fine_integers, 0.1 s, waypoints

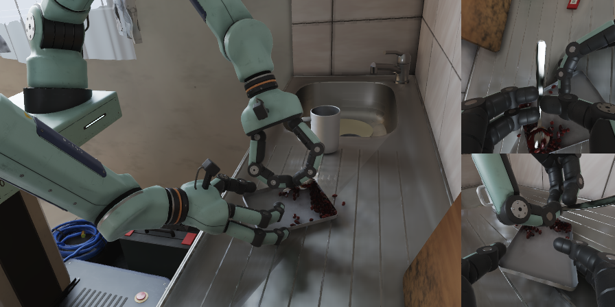R 696 -39 40, 60 69 -40, 71 -69 -13, 86, tips 0 -59 176, 15 31 176, -15 67 177. L 759 -28 85, 38 -38 -84, -92 -21 -32, 0, tips 0 14 159, 15 -8 160, -15 -8 160. Camera 865 -605 469, -32 82 -47, 94 31 -11
69593,-3916,3960,-21243,-7939,-12973,8601,0,-5939,17626,1517,3137,17568,-1517,6686,17726,75853,-2783,8535,22591,-19464,8672,0,0,1357,15885,1517,-815,16033,-1517,-830,15960

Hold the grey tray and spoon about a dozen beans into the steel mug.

69593,-3938,3979,-21244,-7917,-12965,6991,0,-3669,17440,1517,3150,17564,-1517,2902,17518,76203,-3751,8062,22273,-20316,6797,48,0,962,15612,1517,-750,16038,-1517,-564,15843
